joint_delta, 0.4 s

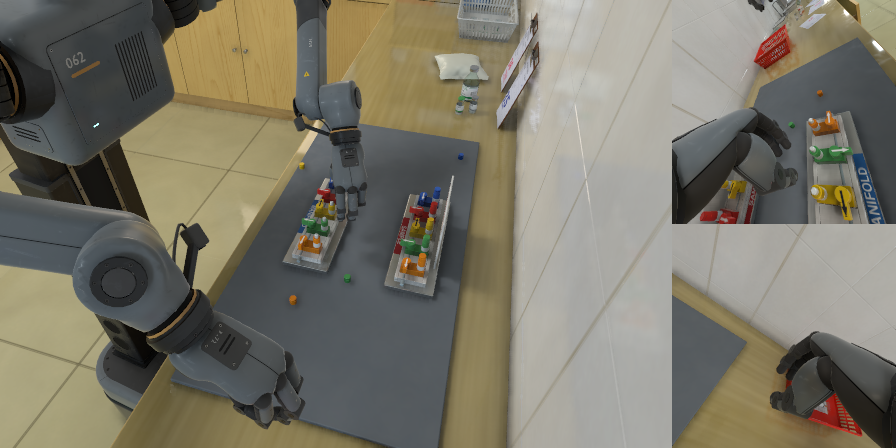R joints 98 94 -111 114 72 -38 49, 611 -352 251, 1 1 -100, 100 3 1, 28, tips 17 24 123, 25 68 125, 6 69 124, -13 40 67. L joints 82 76 -111 123 58 -19 27, 502 135 101, -1 0 -100, -58 82 1, 28, tips 16 -24 123, 26 -70 124, 6 -68 124, -13 -40 67. Torso joints 702. Base. Camera 786 -545 755, -29 66 -69, 92 40 0

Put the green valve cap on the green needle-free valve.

R500500500501498499502501t500500500i500500500m500500500r500500500 L363333641394291365767499t501499500i500501500m500499500r500500500 B500500500
